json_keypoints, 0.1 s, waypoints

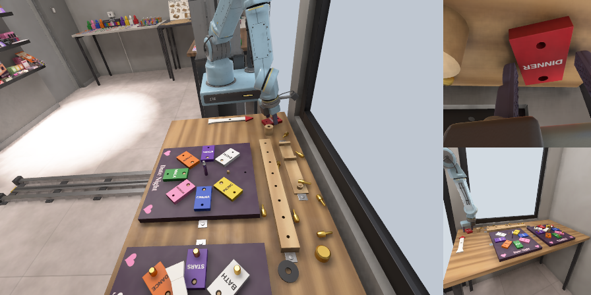R 435 216 1, -8 23 -97, -95 -32 0, 54. Base. Camera 1169 35 471, -78 -6 -62, 1 99 -10
{"arm": {"points": [444.2, 188.5, 117.5, 469.9, 227.9, 1.1, 399.8, 204.2, 1.1]}, "base": [0.0, 0.0, 0.000]}

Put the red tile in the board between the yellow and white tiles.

{"arm": {"points": [442.9, 188.4, 111.6, 468.4, 227.9, -4.8, 398.6, 203.4, -4.9]}, "base": [0.1, 0.7, 0.000]}
